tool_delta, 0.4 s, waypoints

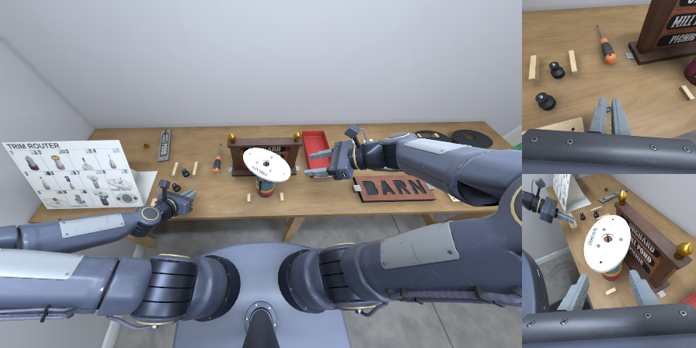R 162 448 335, -73 62 29, 37 0 93, 60. L -278 627 324, 23 64 73, 95 0 -30, 7. Base. Head -3 56. Camera 728, 0 83 55, 100 0 0

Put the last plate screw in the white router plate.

R500500500 L594620473468500527493 B500500500
